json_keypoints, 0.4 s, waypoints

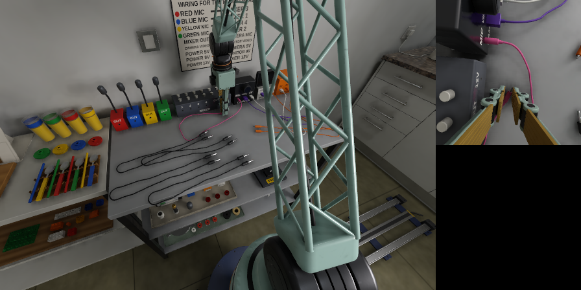R 778 -146 30, 0 -6 -100, -100 5 0, 18. Base. Head -22 47. Camera 53 180 607, 63 -25 -74, -37 -93 0
{"arm": {"points": [777.7, -138.8, 150.0, 796.8, -147.2, 30.2, 758.7, -145.2, 30.1]}, "base": [0.0, 0.0, 0.000], "head": [-0.382, 0.828]}

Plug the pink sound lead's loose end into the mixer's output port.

{"arm": {"points": [779.1, -125.0, 144.6, 798.4, -133.7, 24.9, 760.3, -131.6, 24.7]}}
